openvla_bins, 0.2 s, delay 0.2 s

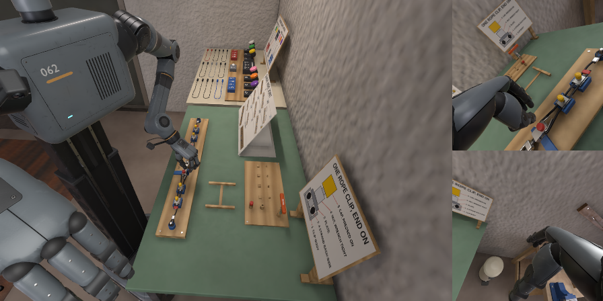R -168 117 254, -2 73 68, 88 33 -34, 96, tips 17 -13 122, 29 106 123, 6 107 125, -18 107 121. L -162 73 950, -1 73 69, -94 -24 24, 11, tips 17 -33 124, 25 -59 126, 6 -61 125, -13 -40 64. Base. Camera 794, 2 -73 -68

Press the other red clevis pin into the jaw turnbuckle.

128 128 128 128 128 128 255 128 128 128 128 128 128 128 128 128 128 128 128 162 140 116 128 127 127 71 128 128 128 128 128 128 128 128 128 128 128 128 128 128 128
